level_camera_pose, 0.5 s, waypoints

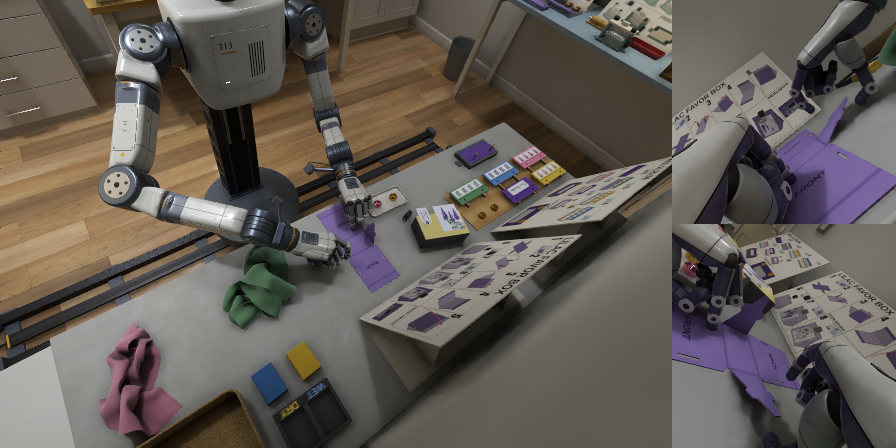R 74 776 402, 42 90 -12, 91 -42 5, 40, tips 15 9 115, 15 84 117, 6 44 75, -10 40 66, -22 39 60. L 135 792 522, 20 76 -62, -23 65 72, 0, tips 21 -44 80, 17 -48 125, 6 -43 74, -10 -40 66, -23 -39 60. Base. Camera 802, 9 83 55, 99 -11 0
R519694350542590488591458505040t500500500i500500500m500500500r500500500l500500500 L534698381520576438477565572000t500500500i500500500m500500500r500500500l500500500 B500500500

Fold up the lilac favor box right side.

R526688355544589486590456501040i499500500m500499500 L534700380519576438477565573000i500501500l501500501
